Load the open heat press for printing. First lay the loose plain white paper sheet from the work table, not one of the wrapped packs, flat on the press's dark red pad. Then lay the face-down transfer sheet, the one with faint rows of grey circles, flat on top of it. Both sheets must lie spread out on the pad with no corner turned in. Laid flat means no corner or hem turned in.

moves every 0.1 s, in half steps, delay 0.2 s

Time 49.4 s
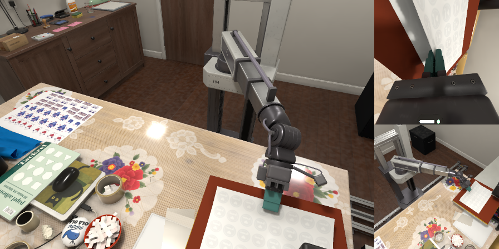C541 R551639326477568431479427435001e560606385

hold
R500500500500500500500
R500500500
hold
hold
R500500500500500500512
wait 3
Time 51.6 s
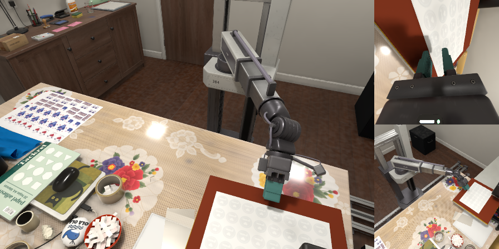C541 R554637336476562426480422441034e563606399

R531478597485500506500
R531482597488500504500
R530488595492500502500
R526492588495500503500
R521496568
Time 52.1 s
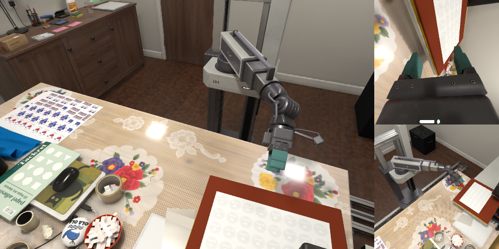C541 R561632358473552419484415451069e570606424

R515498544
R508500523
hold
hold
hold
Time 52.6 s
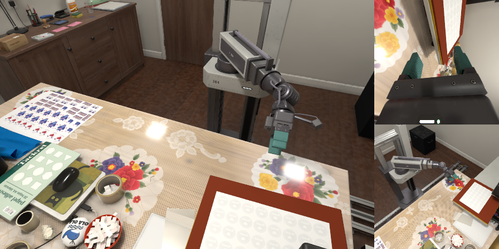C541 R565631371473550418485414452069e572606435

hold
hold
hold
hold
hold
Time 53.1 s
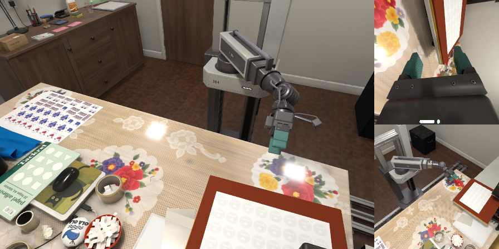C541 R565631370473550418485414452069e572606434

hold
hold
hold
